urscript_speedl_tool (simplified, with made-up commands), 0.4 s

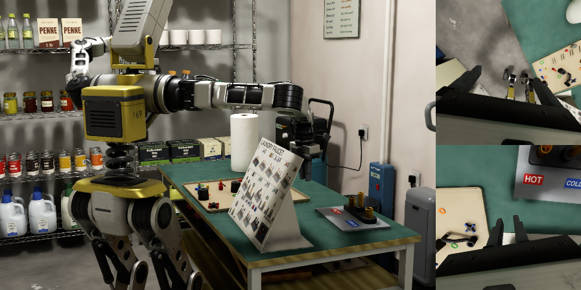R 296 459 1741, 4 100 2, 49 0 -87, 22. L -312 172 2227, 0 100 0, 91 0 -41, 110. Base. Camera 581, 0 19 98, 100 2 0

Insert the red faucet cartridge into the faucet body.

right: speedl(in_tool([-0.075, -0.225, -0.009, 0.00, -0.02, 0.00]), a=5)
right: rq_move(204)
left: speedl(in_tool([0.000, 0.000, 0.000, 0.00, 0.00, 0.00]), a=5)
left: rq_move(0)
set_base([0.000, 0.000, 0.000])
